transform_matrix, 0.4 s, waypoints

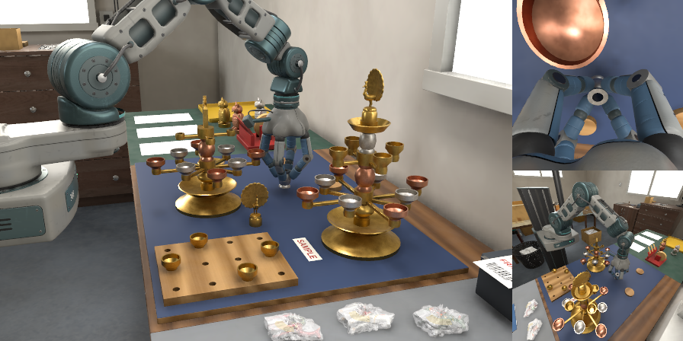R 638 193 63, 0 0 -100, 58 82 0, 20, tips 0 -19 157, 20 0 156, 0 20 157, -20 0 157. Base. Camera 270 -872 460, 25 91 -33, 96 -27 0
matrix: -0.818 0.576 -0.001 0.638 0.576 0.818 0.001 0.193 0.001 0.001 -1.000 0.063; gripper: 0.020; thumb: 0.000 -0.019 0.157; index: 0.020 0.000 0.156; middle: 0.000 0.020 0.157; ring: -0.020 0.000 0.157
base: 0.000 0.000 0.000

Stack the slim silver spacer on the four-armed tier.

matrix: -0.818 0.576 -0.001 0.619 0.576 0.818 0.001 0.190 0.002 0.000 -1.000 0.156; gripper: 0.006; thumb: 0.000 -0.012 0.153; index: 0.007 0.000 0.150; middle: 0.000 0.006 0.150; ring: -0.006 0.000 0.150
